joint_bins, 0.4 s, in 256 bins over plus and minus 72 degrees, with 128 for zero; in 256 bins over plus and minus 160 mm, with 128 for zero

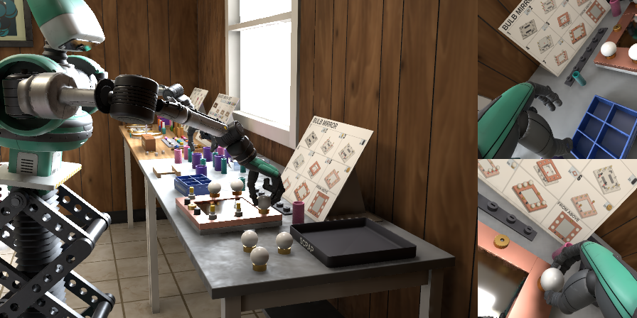R joints 100 28 -111 83 62 -44 56, 626 -60 833, 0 1 -100, 96 27 0, 31, tips 15 22 124, 24 70 125, 6 67 124, -10 43 56, -22 42 51. L joints 95 99 -93 126 73 -49 23, 439 358 914, 1 -1 -100, -99 17 -1, 55, tips 15 -12 124, 24 -82 126, 7 -82 125, -10 -40 66, -22 -39 60. Torso joints 224. Base. Camera 510 -1467 1222, 3 98 -19, 100 -3 -1

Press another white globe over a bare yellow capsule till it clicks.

126 127 128 125 127 129 128 43 128 128 128 128 129 129 127 127 127 128 128 128 128 128 128 128 127 128 127 128 128 128 146 128 128 128 128 128 128 128 128 128 128 128 128 128 128 128 128 128 128 128
